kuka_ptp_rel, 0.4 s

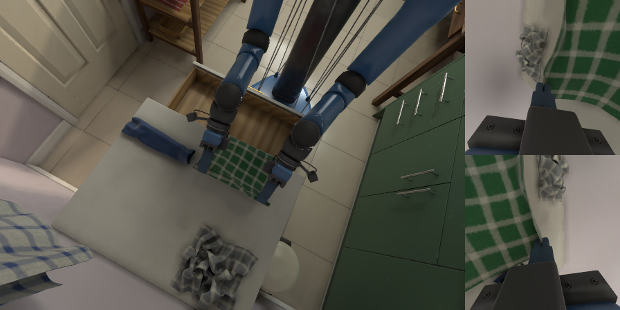R joints -6 19 94 -2 -57 -88, 721 -155 883, 82 6 -56, 56 4 83, 2. L joints -18 23 88 -12 -56 -76, 724 46 884, 82 -8 -56, -56 6 -83, 2. Torso joints 587. Base. Camera 844 -55 1521, -30 -6 -95, -43 90 8

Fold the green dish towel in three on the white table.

R: PTP_REL {A1 0.54, A2 5.02, A3 -9.56, A4 0.61, A5 3.20, A6 -0.48}
R: GRIP(1.8)
L: PTP_REL {A1 1.11, A2 5.12, A3 -9.98, A4 0.75, A5 3.81, A6 -0.17}
L: GRIP(0.5)
